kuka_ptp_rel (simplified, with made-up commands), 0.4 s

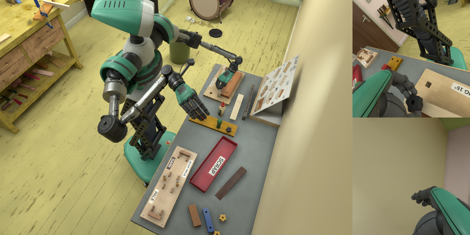R joints 83 66 -56 134 -163 103 -79, 479 -297 610, 81 -14 -57, 32 -71 63, 96, tips 15 -12 123, 21 106 124, 4 106 125, -13 107 122, -28 104 102. L joints 36 46 -38 60 88 -99 -121, 409 361 91, 0 0 -100, 52 86 0, 29, tips 15 -24 124, 24 -68 126, 6 -69 125, -10 -43 56, -22 -42 50. Torso joints 454. Base. Camera 627 -888 1375, -25 54 -81, 91 42 0

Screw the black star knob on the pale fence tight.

R: PTP_REL {A1 0.03, A2 0.03, A3 0.04, A4 0.10, A5 0.04, A6 0.08, A7 0.00}
L: PTP_REL {A1 -14.42, A2 6.93, A3 10.52, A4 12.40, A5 6.59, A6 17.33, A7 25.31}
L: GRIP(36.4)
L: SET_thumb({thumb_x -0.1, thumb_y 5.7, thumb_z 0.2})
L: SET_index({index_x 0.4, index_y -5.5, index_z 0.2})
L: SET_middle({middle_x 0.0, middle_y -5.7, middle_z 0.3})
